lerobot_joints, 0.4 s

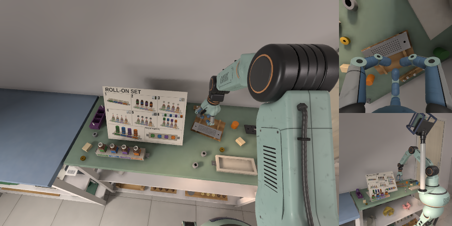R joints -7 42 94 3 38 -14, 544 73 900, 3 4 -100, 95 31 4, 21, tips 0 -19 133, 16 9 132, -16 9 133. Torso joints 316. Base. Camera 44 218 1562, 62 7 -78, 11 -99 0
{"j1.pos": -6.5, "j2.pos": 42.4, "j3.pos": 93.5, "j4.pos": 2.6, "j5.pos": 37.7, "j6.pos": -13.9, "grip.pos": 15, "thumb_x.pos": 0.0, "thumb_y.pos": -18.9, "thumb_z.pos": 133.0, "index_x.pos": 16.0, "index_y.pos": 9.1, "index_z.pos": 132.4, "middle_x.pos": -15.8, "middle_y.pos": 9.0, "middle_z.pos": 132.6, "t1.pos": 316.2, "forward.pos": 0.0, "left.pos": 0.0, "turn_left.pos": 0.0}

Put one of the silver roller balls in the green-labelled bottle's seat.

{"j1.pos": -5.0, "j2.pos": 51.3, "j3.pos": 76.9, "j4.pos": 3.0, "j5.pos": 44.6, "j6.pos": -9.4, "grip.pos": 15, "thumb_x.pos": 0.0, "thumb_y.pos": -18.8, "thumb_z.pos": 133.0, "index_x.pos": 16.4, "index_y.pos": 9.2, "index_z.pos": 132.6, "middle_x.pos": -16.4, "middle_y.pos": 9.2, "middle_z.pos": 132.9, "t1.pos": 316.2, "forward.pos": 0.0, "left.pos": 0.1, "turn_left.pos": 0.0}
